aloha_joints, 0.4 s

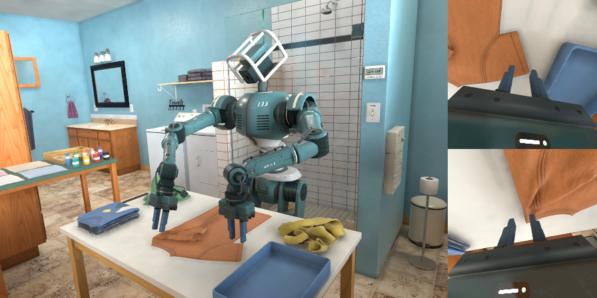R joints 78 12 -103 55 72 -57 52, 635 -85 886, 34 1 -94, -1 100 1, 30. L joints 75 33 -89 67 80 -78 36, 564 227 907, 1 0 -100, 0 100 0, 32. Torso joints 476. Base. Camera 1278 776 1382, -76 -62 -20, -63 78 -5
[1.304, 0.570, -1.557, 1.174, 1.404, -1.361, 0.621, 0.29, 1.359, 0.205, -1.799, 0.964, 1.262, -0.990, 0.911, 0.27, 0.476, 0.000, 0.000, 0.000]

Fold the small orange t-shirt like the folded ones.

[1.304, 0.570, -1.557, 1.173, 1.404, -1.361, 0.620, 0.29, 1.413, 0.258, -1.780, 1.086, 1.257, -1.055, 0.959, 0.27, 0.476, 0.000, 0.000, 0.000]
